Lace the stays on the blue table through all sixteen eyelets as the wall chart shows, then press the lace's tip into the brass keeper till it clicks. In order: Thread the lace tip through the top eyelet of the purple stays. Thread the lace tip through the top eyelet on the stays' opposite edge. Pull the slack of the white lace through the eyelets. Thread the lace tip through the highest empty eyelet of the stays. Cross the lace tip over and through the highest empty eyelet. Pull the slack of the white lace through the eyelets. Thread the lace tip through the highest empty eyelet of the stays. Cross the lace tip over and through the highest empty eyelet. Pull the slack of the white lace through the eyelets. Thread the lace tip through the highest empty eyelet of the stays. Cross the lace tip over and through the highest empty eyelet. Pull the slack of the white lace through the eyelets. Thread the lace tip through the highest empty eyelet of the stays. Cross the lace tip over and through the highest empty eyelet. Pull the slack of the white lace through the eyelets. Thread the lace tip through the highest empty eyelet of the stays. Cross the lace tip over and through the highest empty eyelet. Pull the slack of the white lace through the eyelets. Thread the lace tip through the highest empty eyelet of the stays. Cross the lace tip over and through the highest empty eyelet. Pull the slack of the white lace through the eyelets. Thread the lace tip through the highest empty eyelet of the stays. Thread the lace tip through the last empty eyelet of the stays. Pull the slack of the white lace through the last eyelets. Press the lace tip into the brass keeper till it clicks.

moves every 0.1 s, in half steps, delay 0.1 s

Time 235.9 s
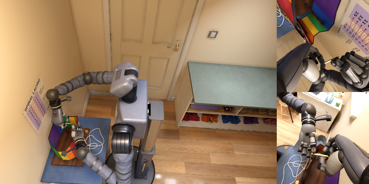C552 R410794407530595509494512401006t517532606i518562608m506543573r490540565l479539559e432775490 L417795410469450581525413456000t517463606i519448608m507456568r490459560l479460555e505818321

R497472530483526479500r500500501 L493506489488508521500
R494484541481534472500 L489508484484512531500e479490478
R492490547479538468500 L489512481481516538500
R492492549477540467500 L489512479477518543500
R496496548477540467500 L487510477476518544500
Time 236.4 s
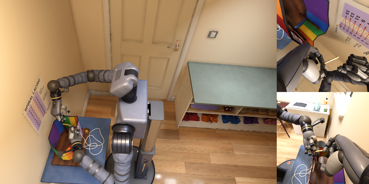C552 R409787414547587486470501405006t517532606i518562608m506543574r490540566l479539559e438778500 L415797407487455589540416463000t517463606i519448608m507456568r490459560l479460555e500816316

R501502541479538466500 L487508477477518546500
R506508535480536464500 L488508480477520546500
R510514530481534460500 L485506486478522544500
R512518527481532460500 L485504491481524544500
R515520527480532457500e563524539 L485502496481526544500
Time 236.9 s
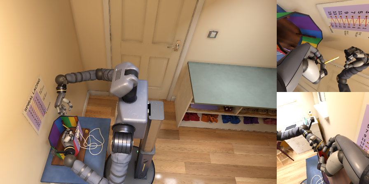C552 R410787424561562451438499421006t517532606i518562608m506543574r490540566l479539559e453787512 L413800402518476595566431470000t517463606i519448608m507456568r490459560l479460555e491812311

R516520528480532457500 L484500498481528544500
R516520528482532458500 L484498498481528541500
R519522525482532458500 L486498499481528541500
R521522522482532458500 L486498499483530542500
R522522520485530458500 L484498501483530542500
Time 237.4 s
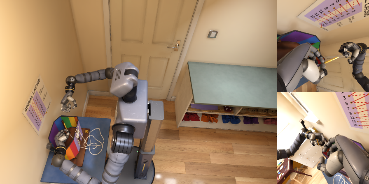C552 R414790430560527425420515442006t517532606i518562608m506543574r490540566l479539559e471793522 L410802401546505589580455461000t517463606i519448608m507456568r490459560l479460555e477809312

R526524515492530455500 L486500505481530541500
R530526510496530454500 L487502507481532538500
R532528507498530453500 L489504511481536534500
R535528504501530453500 L489506517480538532500
R536528503501530453500 L490506520480540530500
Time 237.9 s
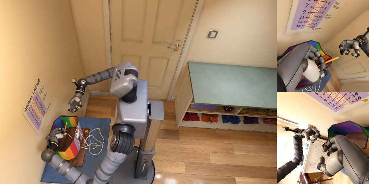C552 R421796433541499409418545463006t517532606i518562608m506543574r490540566l479539559e489791530 L407803401563537568578476442000t517463606i519448608m507456568r490459560l479460555e462804315

R534528501501528453500 L490506520480540530500
R534528501498528453500 L491508521480540530500t501497499i501503498
R533530500496528454500 L492508519480540530500m500500499r500500499l500500499
R531532496491528453500 L494508521481540531500i501504498r500499498
R531534493487526452500 L496510525481542531500m500500498l500499499
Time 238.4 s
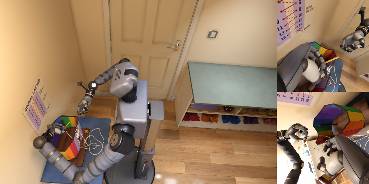C552 R429803433512487402438576482006t517532606i518562608m506543574r490540566l479539559e498781538 L405807405568565534557482420000t517463606i519448608m507456568r490459560l479460555e446796324

R530536490483526454500 L496512528481542528500l500499499
R529538489482526455500 L497512530482542527500
R529536489482526455500 L500512533483544525500
R526532490483524457500 L501514534483544525500
R516520495489516471500 L501514534484544528500
